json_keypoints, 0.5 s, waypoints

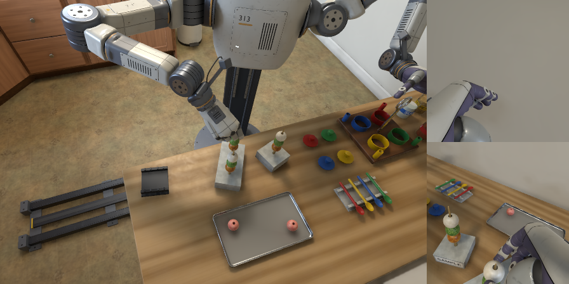R 437 -41 150, -30 35 -89, 80 60 -2, 13, tips 15 27 124, 15 67 125, 7 44 67, -10 42 59, -22 40 53. L 371 443 295, 87 -48 -6, -46 -78 -42, 96, tips 15 12 123, 21 -106 124, 4 -106 125, -13 -107 122, -28 -104 102. Base. Camera 921 -95 755, -59 -1 -81, -9 99 5
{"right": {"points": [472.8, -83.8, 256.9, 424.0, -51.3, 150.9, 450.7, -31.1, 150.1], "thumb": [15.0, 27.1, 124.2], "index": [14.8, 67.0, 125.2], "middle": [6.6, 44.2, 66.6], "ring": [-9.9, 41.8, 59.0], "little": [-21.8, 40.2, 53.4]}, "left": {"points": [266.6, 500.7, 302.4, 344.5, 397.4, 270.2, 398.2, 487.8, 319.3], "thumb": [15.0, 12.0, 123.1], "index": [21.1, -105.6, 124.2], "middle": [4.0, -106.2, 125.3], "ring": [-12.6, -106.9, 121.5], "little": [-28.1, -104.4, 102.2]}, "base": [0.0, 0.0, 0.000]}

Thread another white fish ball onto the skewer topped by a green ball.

{"right": {"points": [472.3, -83.5, 242.0, 429.1, -47.0, 135.7, 445.1, -34.9, 135.3], "thumb": [15.3, 33.0, 123.0], "index": [15.4, 61.1, 124.1], "middle": [6.6, 44.3, 66.7], "ring": [-10.0, 41.6, 59.1], "little": [-21.5, 40.2, 53.3]}, "left": {"points": [266.6, 500.8, 302.3, 344.5, 397.5, 270.2, 398.2, 487.9, 319.3]}}
